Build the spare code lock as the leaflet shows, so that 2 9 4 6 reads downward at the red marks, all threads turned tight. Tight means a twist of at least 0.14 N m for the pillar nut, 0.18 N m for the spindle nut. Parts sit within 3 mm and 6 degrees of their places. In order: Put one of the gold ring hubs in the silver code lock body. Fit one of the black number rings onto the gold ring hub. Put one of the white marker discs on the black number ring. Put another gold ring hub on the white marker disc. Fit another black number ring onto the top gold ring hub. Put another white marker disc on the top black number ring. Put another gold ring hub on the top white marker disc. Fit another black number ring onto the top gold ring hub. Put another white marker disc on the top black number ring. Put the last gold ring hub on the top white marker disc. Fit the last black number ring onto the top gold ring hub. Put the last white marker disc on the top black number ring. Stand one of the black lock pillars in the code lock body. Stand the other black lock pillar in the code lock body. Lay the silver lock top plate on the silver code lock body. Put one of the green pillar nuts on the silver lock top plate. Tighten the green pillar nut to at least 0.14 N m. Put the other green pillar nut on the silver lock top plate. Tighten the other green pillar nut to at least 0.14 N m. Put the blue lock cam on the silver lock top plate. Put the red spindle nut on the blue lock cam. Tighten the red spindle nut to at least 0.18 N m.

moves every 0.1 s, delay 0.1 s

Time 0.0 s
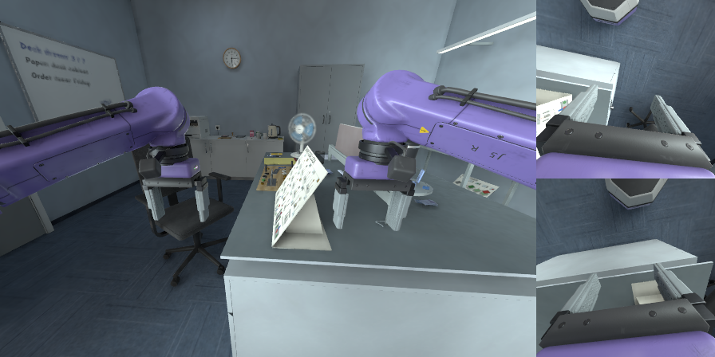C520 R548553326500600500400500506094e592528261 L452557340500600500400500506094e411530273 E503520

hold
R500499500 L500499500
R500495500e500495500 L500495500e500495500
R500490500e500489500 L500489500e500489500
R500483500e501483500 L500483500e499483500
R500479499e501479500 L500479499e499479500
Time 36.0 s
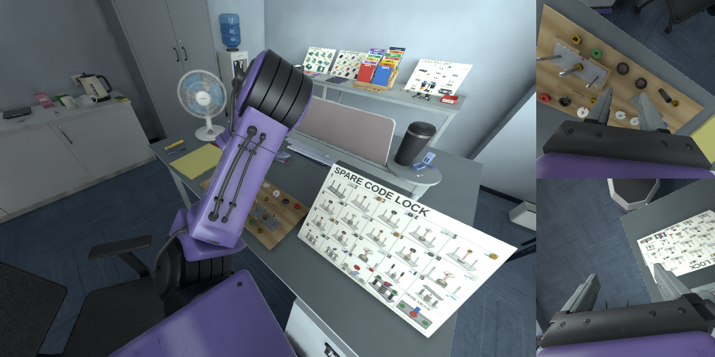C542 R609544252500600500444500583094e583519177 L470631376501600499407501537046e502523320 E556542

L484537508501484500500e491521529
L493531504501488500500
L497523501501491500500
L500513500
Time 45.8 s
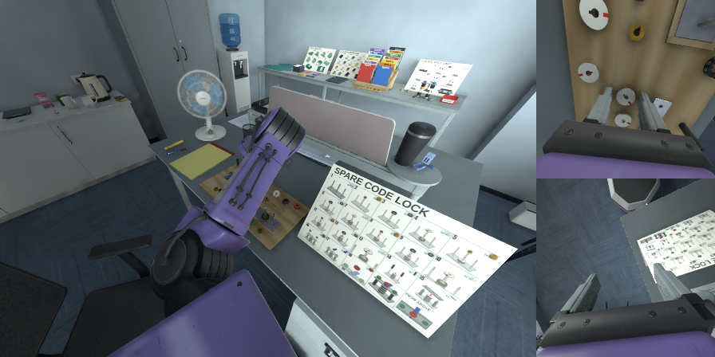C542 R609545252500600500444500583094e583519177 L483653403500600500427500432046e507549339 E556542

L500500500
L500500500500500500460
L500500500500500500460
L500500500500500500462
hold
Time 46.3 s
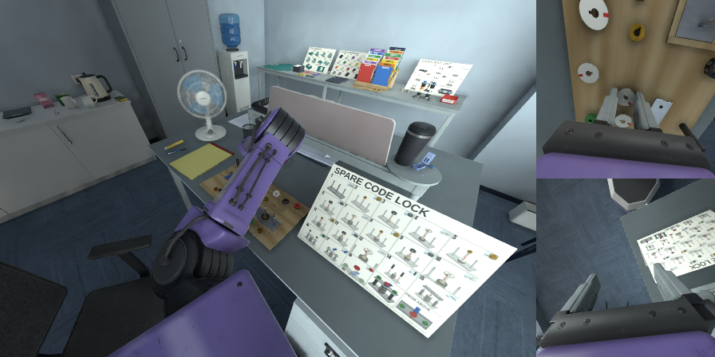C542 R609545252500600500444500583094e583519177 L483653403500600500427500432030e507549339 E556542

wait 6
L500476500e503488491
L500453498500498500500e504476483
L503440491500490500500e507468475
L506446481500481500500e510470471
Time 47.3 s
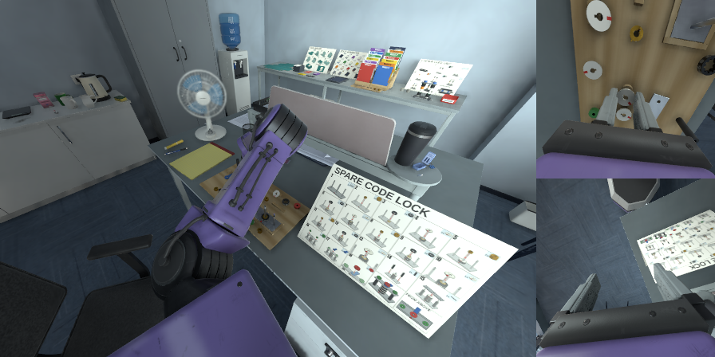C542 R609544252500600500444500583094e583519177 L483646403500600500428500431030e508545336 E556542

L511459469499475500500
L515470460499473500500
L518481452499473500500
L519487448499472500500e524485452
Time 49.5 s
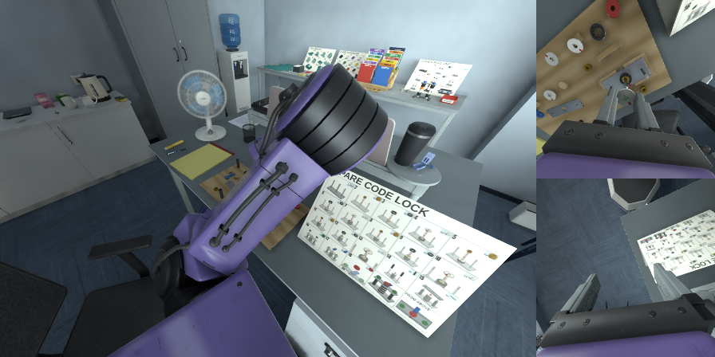C542 R609545252500600500444500583094e583519177 L498630361500600500505500400030e517523297 E556542

L500522500
L500517500
L500512500
L500508500
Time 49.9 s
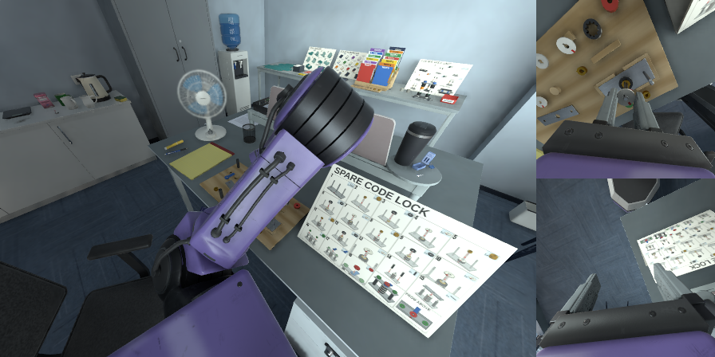C542 R609545252500600500444500583094e583519177 L498637361500600500505500400030e516524302 E556542

L500504500
hold
hold
L500508499
L500516499
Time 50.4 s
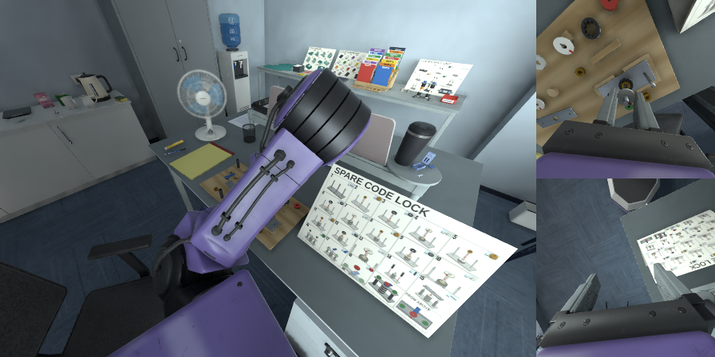C542 R609544252500600500444500583094e583519177 L498639361500600500505500400030e517525304 E556542

L500522500
L500522500
L500519500
L500516500
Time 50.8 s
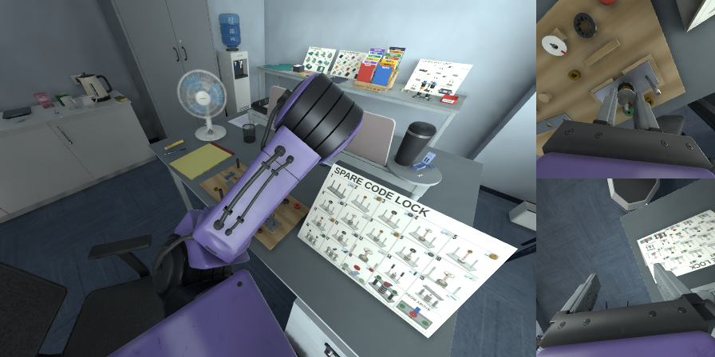C542 R609544252500600500444500583094e583519177 L498645361500600500505500400030e517527309 E556542

L500512500
L500508500
L500504500
L500502500500500500510
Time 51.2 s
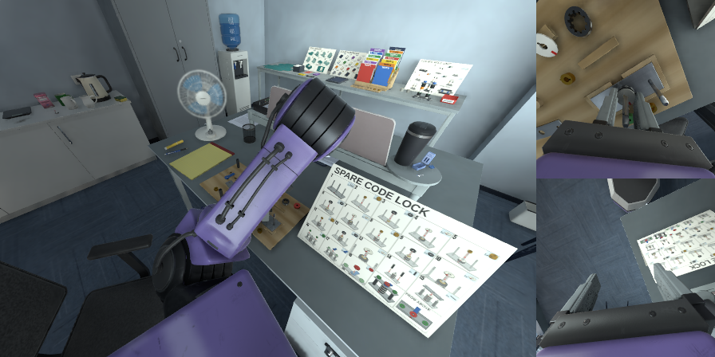C542 R609544252500600500444500583094e583519177 L498650361500600500505500400030e517529312 E556542

L500500500500500500509
hold
hold
hold
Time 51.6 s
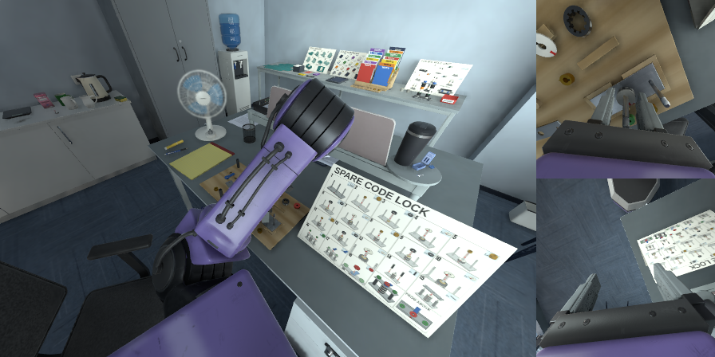C542 R609544252500600500444500583094e583519177 L498651361500600500505500400039e517530313 E556542

L500500499
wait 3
L500476500e502491482
L500454501500503500500e500483467
L500442506500515500500e494478465
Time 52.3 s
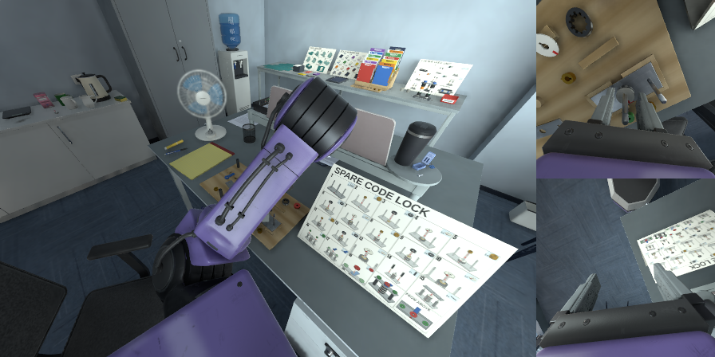C542 R609545251500600500444500583094e583519177 L498647361500600500504500400039e517529311 E556542

L500450511500529500494e489482479
L501466526500539500500e486489501
L501482538499542500500e486497520
L502498546499542500500
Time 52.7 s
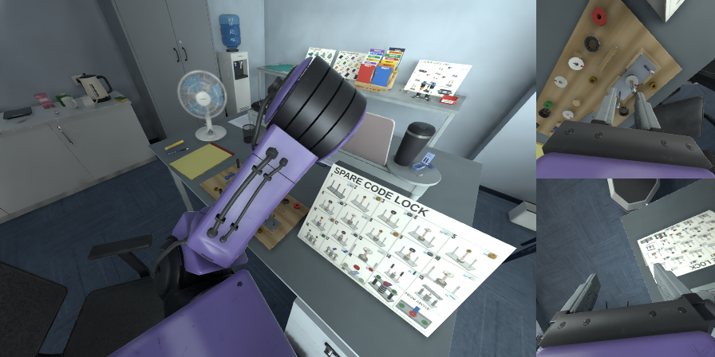C542 R609545252500600500444500583094e583519178 L499630367500600501469501405033e514522303 E556542

L502510545500542500500
L502523538501542500500
L502532530501541500500
L501536520501537500500
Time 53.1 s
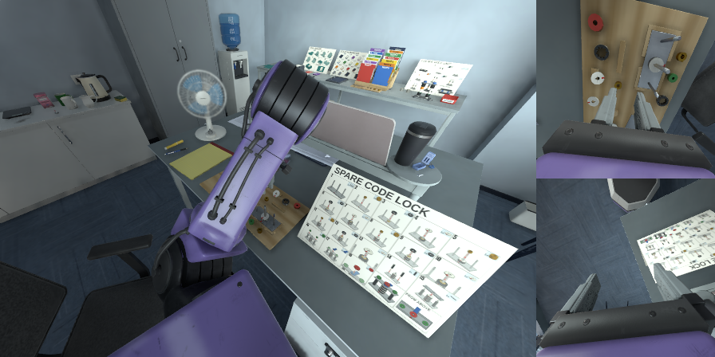C542 R609544252500600500444500583094e583519177 L499634382500600500424500434033e508525316 E556542

L501534512501532500500
L501527505501524500500
L501520501501518500500
L500511500500510500500
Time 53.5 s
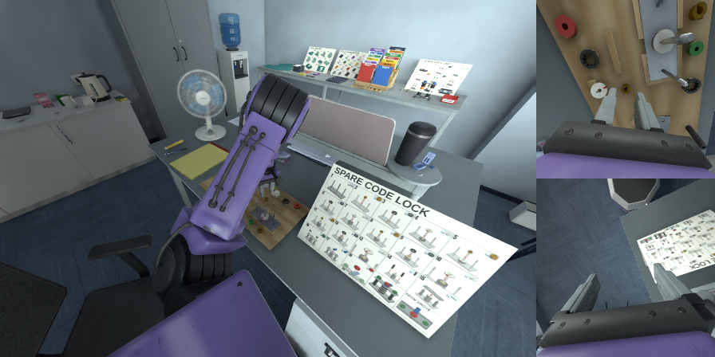C542 R609544252500600500444500583094e583519177 L500646386500600500405500467033e505531327 E556542

hold
hold
hold
L500510499e504506503
L500519499
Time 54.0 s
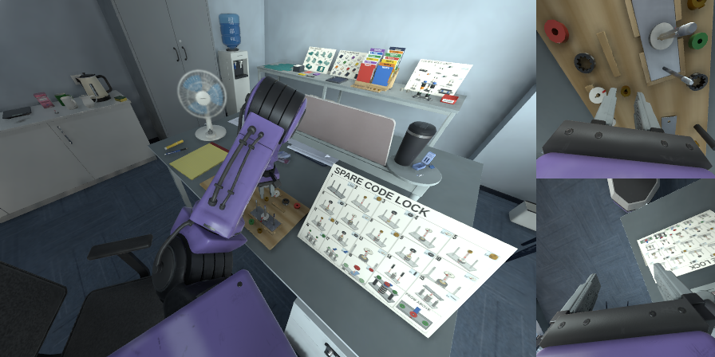C542 R609545252500600500444500583094e583519177 L499648386500600500404500473033e504532329 E556542

L500520499500501500500
L500512501
hold
hold
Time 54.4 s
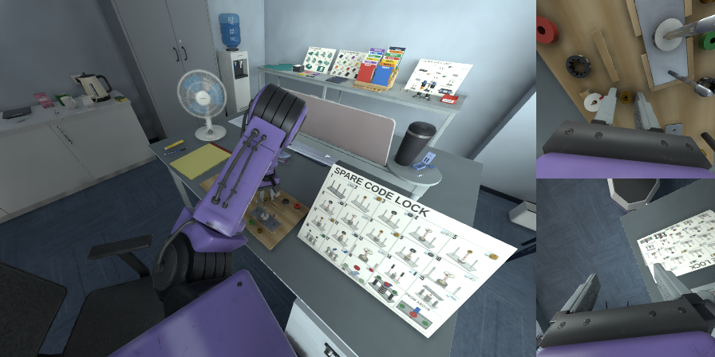C542 R609545252500600500444500583094e583519177 L499654386500600499403500474033e505536331 E556542

hold
L500500500500500500467
L500500500
hold
